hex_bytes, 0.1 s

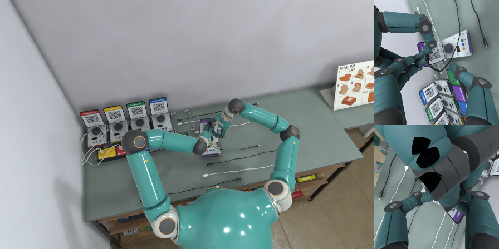R 119 1141 790, -41 91 1, -57 -26 78, 5, tips 0 -12 128, 12 11 131, -12 10 131. L 94 1129 757, 23 69 69, -25 72 -64, 66, tips 0 34 146, 12 -51 148, -12 -47 147. Base. Camera 1388, -1 80 59, 100 1 0

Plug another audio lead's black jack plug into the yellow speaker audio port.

800800800800800800FFF8008008008008008008008008007E381778580080080083E800800800800880802800852801800800800
